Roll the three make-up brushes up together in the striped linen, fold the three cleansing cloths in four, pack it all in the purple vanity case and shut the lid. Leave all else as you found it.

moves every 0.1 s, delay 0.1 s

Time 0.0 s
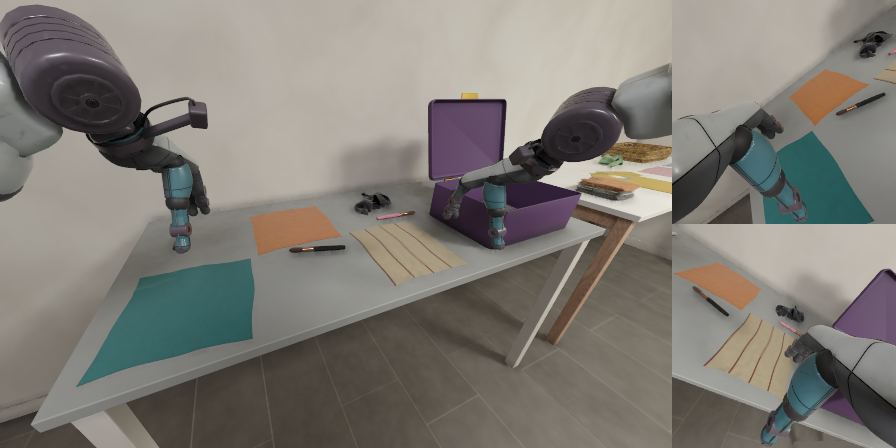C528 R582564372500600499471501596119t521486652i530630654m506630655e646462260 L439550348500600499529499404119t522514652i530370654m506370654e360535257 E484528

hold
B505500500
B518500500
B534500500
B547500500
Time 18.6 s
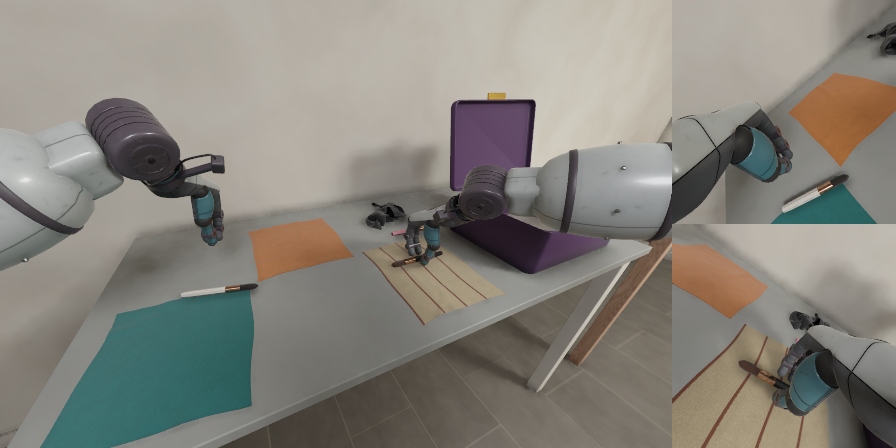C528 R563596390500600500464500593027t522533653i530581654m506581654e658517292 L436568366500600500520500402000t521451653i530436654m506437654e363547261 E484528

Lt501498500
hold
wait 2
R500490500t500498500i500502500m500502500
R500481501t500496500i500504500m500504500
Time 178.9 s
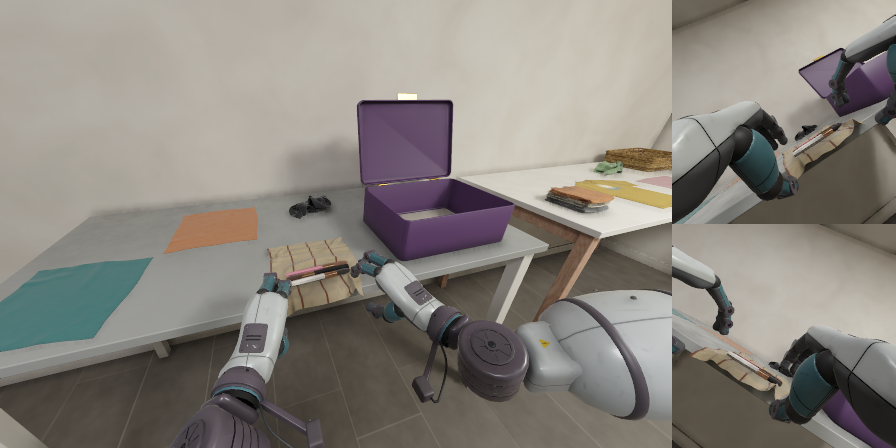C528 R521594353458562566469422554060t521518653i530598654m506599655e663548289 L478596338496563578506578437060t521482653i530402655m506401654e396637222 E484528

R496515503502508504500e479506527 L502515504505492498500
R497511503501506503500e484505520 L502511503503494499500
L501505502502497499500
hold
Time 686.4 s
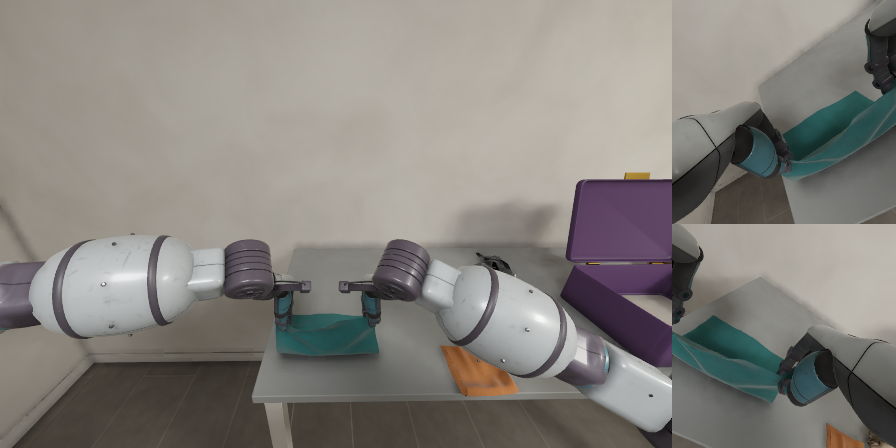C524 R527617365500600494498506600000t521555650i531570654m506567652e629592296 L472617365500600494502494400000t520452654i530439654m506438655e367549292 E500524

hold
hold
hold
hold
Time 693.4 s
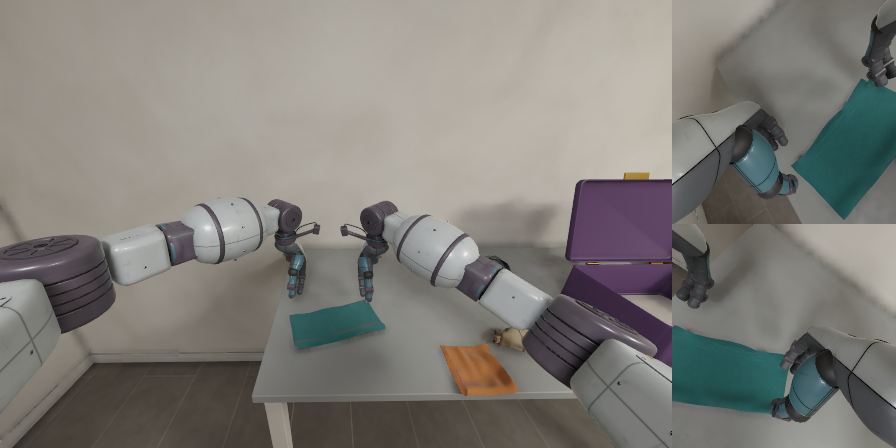C524 R528625402501587450497550587060t521519653i530597655m505600655e601579318 L471626405498585447497447415056t521480653i530404654m506403654e404551319 E500524

R495486490510491501500t500489500i500511500m500510500 L486483493511499499500
R495487488510492501500t500489500i500511500m500511500 L482484492511499500500
R494488487509492502500t500488500i500511500m500511500 L479485491510499500500
R494490487509491502500t500491500i500508500m500509500 L476486490510499499500
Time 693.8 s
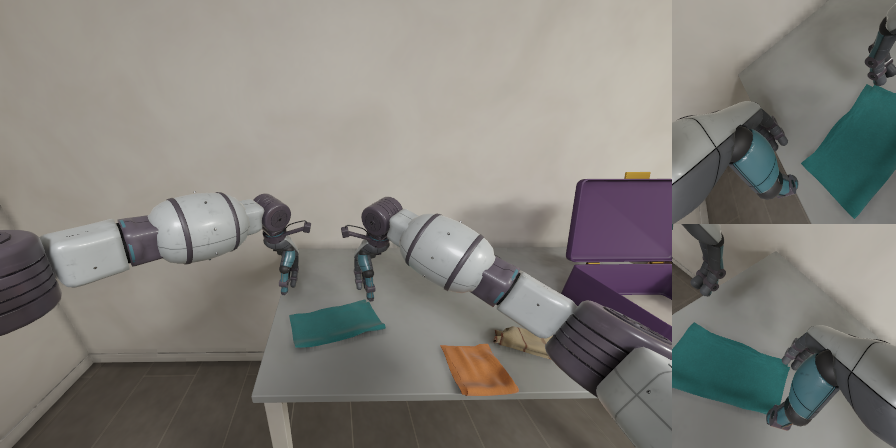C524 R527619399505593464485537592086t521505654i530612655m505612655e609579315 L465619403499592462498462408056t521480653i530404654m506403654e390547312 E500524

R493492485509491502500 L475487490510499499500e465493475
R493494485508493501500e516501490 L474488489509499499500e469493476
R494496486507494501500 L477490490508500500500
R495497489506495501500 L481492492506500500500
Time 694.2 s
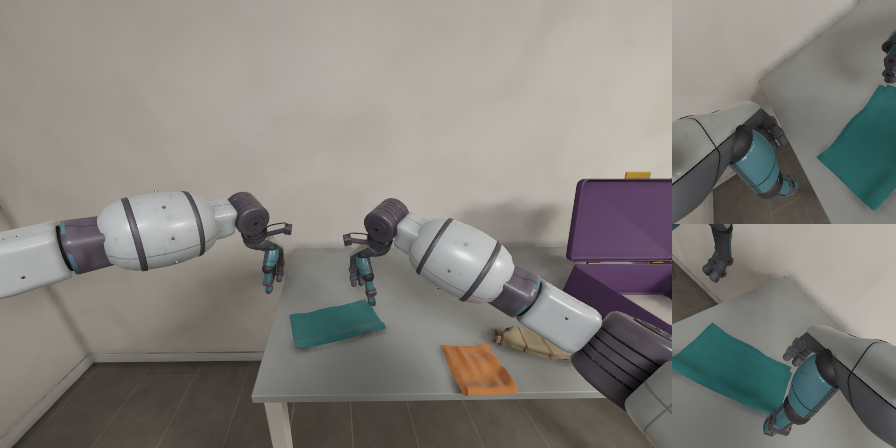C524 R524616393506597477473524593104t521496654i530620655m505620655e616581310 L455613399500597476499476403056t521480653i530404654m506403654e376544301 E500524

R497500492504496501500 L486497494504500500500
R499500496 L492498498
hold
hold
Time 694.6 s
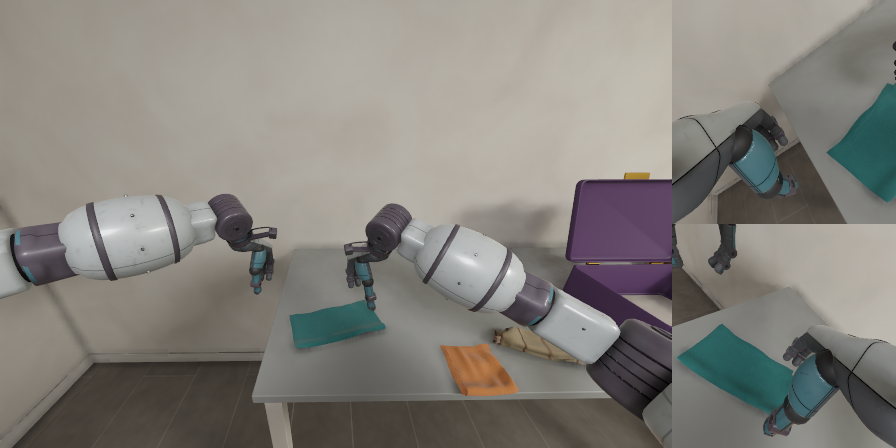C524 R523615390506599484467517593104t521496654i530620655m505620655e619582308 L449611397500599483499483401056t521480653i530404654m506403654e369544295 E500524

hold
R494500501501504500500i500499500m500499500
R487500501502508500500t500504500i500496500m500495500
R481502501503512500500t500507500i500492500m501492500
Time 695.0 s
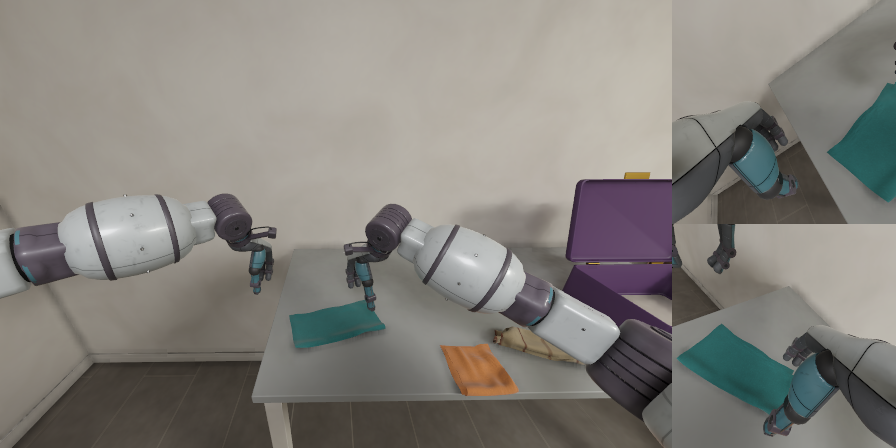C524 R522615390506599484469517594104t521496654i530620655m505620655e618582308 L449611397500598483499483402056t521480653i530404654m506403654e369544295 E500524

R479504502504516500500t500510500i500490500m500490500
R479506502504517499500t500501500i500499500m500500499
R480508501504517499500t500510500i500494500m500497499
R483510501504517500500t500500499i500498500m500497500
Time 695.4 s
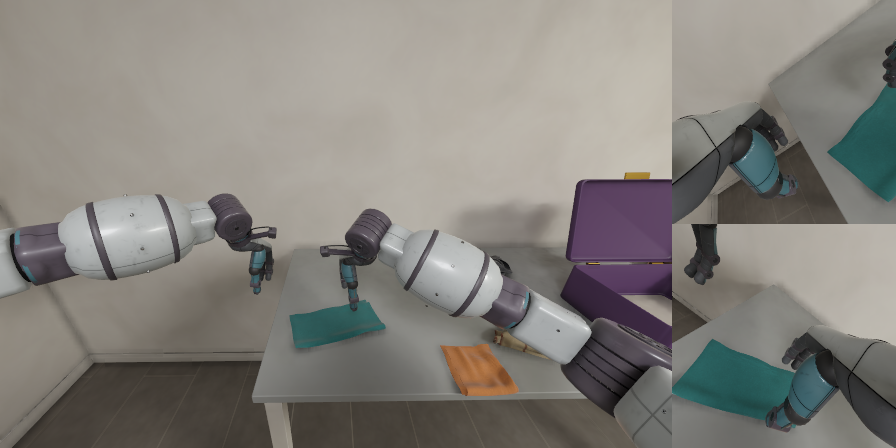C524 R513617391503599488490512599087t521504654i530611655m506612655e611585312 L449611397500598483499483402056t521480653i530404654m506403654e370544295 E500524

R485512501504518500500t500502499e481507506
R488513500504518499500t500502500i500498500
R490514500505517499500t501513500i500491500m500496500
R493517500505517499500t500501500i500500499m500499500
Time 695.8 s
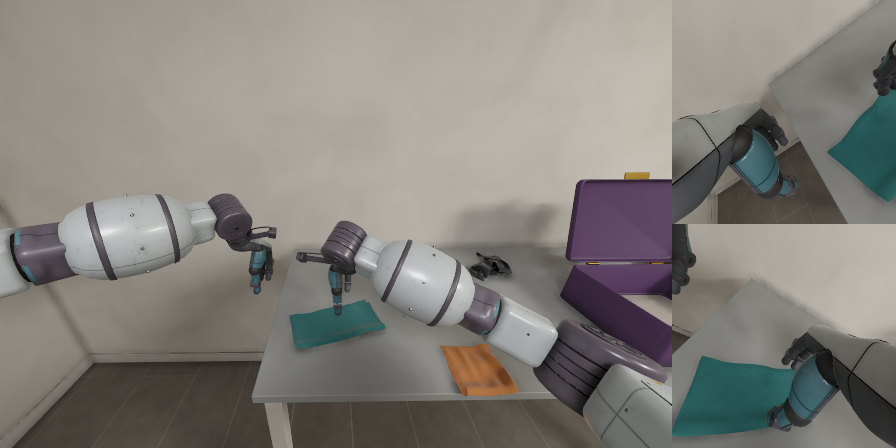C524 R507621391500600494516506599081t521507653i530608655m506609655e602588314 L449611397500598483499483402056t521480653i530404654m506403654e369544295 E500524

R495518500504516500500i500503500
R497522499502512500500i500505500
R499523500501506499500m500501500e494510498
R500524500501502499500e498508497
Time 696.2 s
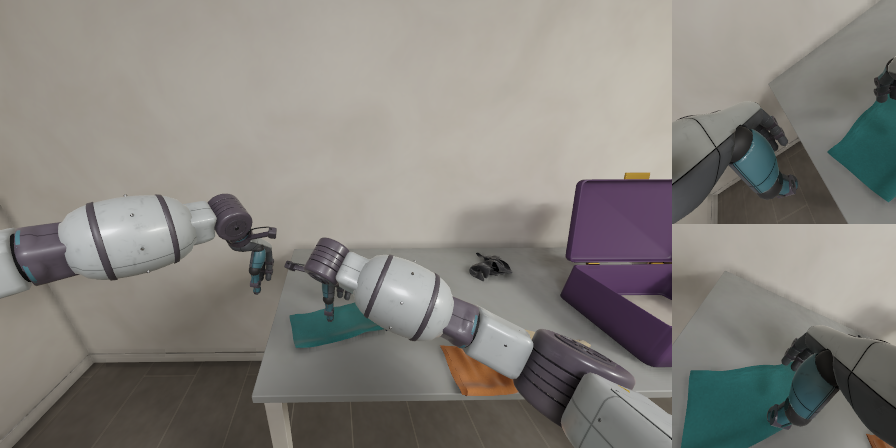C524 R505629391499600499537501593078t521509653i530608655m506607655e596594314 L449611397500598483499483402056t521480653i530404654m506403654e370544295 E500524

R501520500e500507496
R500512499e500505497
R500504500e500502499
hold
